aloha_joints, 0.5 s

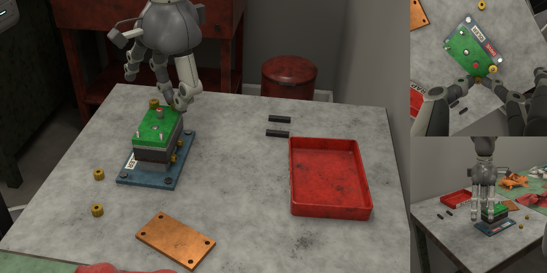R joints 18 30 32 119 -37 43 -123, 517 69 105, 0 0 -100, -79 61 0, 11, tips 0 -20 175, 30 113 166, 0 15 177, -30 113 166. Torso joints 770. Base. Camera 780 -533 512, -26 75 -60, 95 31 -3
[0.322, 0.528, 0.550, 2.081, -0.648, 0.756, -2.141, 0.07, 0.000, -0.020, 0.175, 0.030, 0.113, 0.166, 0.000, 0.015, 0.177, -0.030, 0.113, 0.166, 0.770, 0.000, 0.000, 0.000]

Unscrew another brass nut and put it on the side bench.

[0.456, 0.575, 0.713, 2.084, -0.807, 0.806, -2.840, 0.00, 0.000, -0.019, 0.175, 0.030, 0.110, 0.169, 0.000, 0.014, 0.177, -0.030, 0.109, 0.169, 0.770, 0.000, 0.000, 0.000]
